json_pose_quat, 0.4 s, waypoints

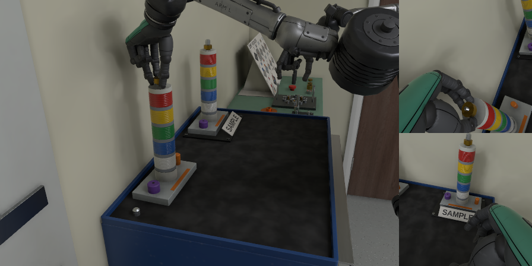R 426 -252 171, 7 49 -87, 99 -14 -1, 39, tips 15 9 125, 15 84 126, 6 44 74, -10 40 66, -21 39 59. L 688 151 259, 0 1 -100, -77 64 1, 19, tips 15 -29 125, 25 -65 127, 6 -61 125, -11 -43 56, -22 -42 51. Base. Camera 399 823 461, 26 -87 -41, -96 -28 -3
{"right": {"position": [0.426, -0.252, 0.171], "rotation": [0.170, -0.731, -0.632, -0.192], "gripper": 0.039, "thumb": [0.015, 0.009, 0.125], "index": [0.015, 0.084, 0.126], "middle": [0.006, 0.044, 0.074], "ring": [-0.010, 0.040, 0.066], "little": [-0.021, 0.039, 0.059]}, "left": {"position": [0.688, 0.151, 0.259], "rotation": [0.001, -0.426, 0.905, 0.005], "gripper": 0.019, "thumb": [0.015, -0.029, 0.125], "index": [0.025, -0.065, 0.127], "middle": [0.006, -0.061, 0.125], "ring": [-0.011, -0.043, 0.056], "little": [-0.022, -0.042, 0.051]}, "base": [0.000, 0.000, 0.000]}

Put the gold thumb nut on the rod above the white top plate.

{"right": {"middle": [0.007, 0.044, 0.074]}, "left": {"position": [0.685, 0.149, 0.259], "rotation": [0.001, -0.463, 0.886, 0.004], "gripper": 0.034, "thumb": [0.015, -0.021, 0.124], "index": [0.024, -0.069, 0.125], "middle": [0.006, -0.073, 0.125], "ring": [-0.011, -0.041, 0.062], "little": [-0.021, -0.040, 0.056]}}
